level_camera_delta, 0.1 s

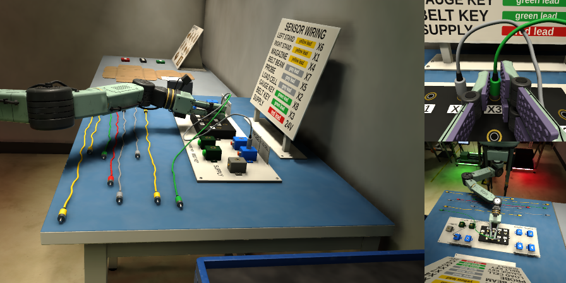R 50 327 1273, 96 19 18, 19 -1 -98, 12. Base. Camera 397, 3 32 95, 100 -9 0

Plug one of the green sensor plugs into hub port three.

R500499500500500500515
